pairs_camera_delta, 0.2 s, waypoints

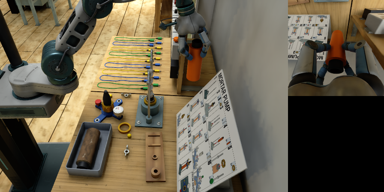R 202 -171 928, 32 76 56, 74 -57 35, 49, tips 0 -34 156, 37 0 157, 0 34 157, -33 0 157. Base. Camera 794, -1 -74 -67

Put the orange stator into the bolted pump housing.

position x=-30 y=-24 z=-28 rotation rx=+0.0 ry=+0.6 rz=+0.8 grip=-15 thumb thumb_x=+0 thumb_y=+20 thumb_z=-8 index index_x=-33 index_y=+0 index_z=-15 middle middle_x=+0 middle_y=-32 middle_z=-15 ring ring_x=+31 ring_y=+0 ring_z=-15 | base forward=+0 left=+0 turn_left=+0.0
